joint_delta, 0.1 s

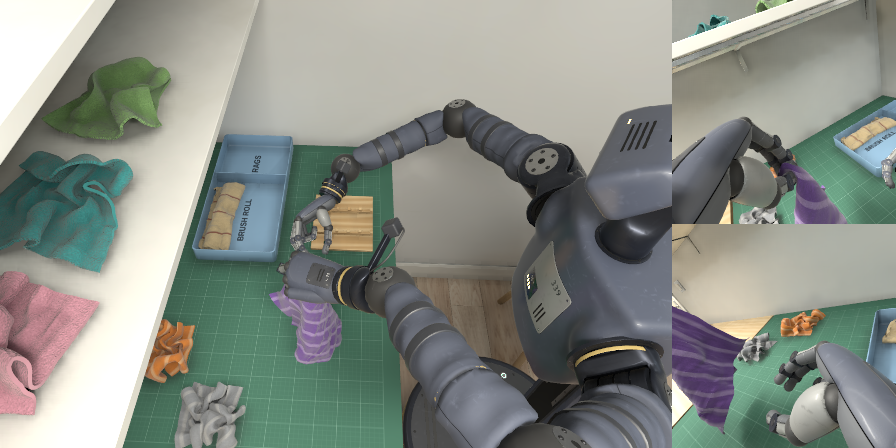R joints 50 65 -67 92 144 -36 -10, 539 -208 929, -19 86 -47, 98 21 0, 30, tips 15 24 124, 24 69 125, 7 69 125, -10 40 66, -22 40 59. L joints 137 26 -127 118 49 -36 117, 542 -10 1129, 25 -39 -88, -93 17 -34, 0, tips 15 -41 123, 23 -54 125, 6 -55 124, -10 -43 56, -22 -42 51. Torso joints 678. Base. Camera 463 447 1840, 3 -63 -78, -100 -4 0

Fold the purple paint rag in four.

R490507508522501529490501t500500500i500500500m500500500l501500500 L498515491493500549463500t501493498i499503498m500502499r500500500l500500500 B500500500
